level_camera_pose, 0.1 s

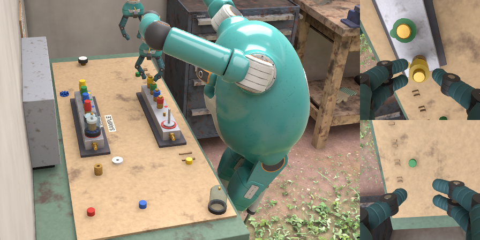R -166 772 1952, -1 100 0, -96 0 -27, 32, tips 0 -25 145, 12 24 146, -12 24 147. L -81 863 1751, 0 100 0, -100 0 7, 30, tips 0 24 145, 12 -23 147, -12 -23 147. Base. Camera 973, 2 52 85, 100 -5 0
R458693738499600500404500473032t500500500i500500500m500500500 L480716688500600500400500507030t500500500i500500500m500500500 B500500500

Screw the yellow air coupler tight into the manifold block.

R459693738499600500404500473032t500499500 L480716688500600500410500457030t500499500i500501500m500501500
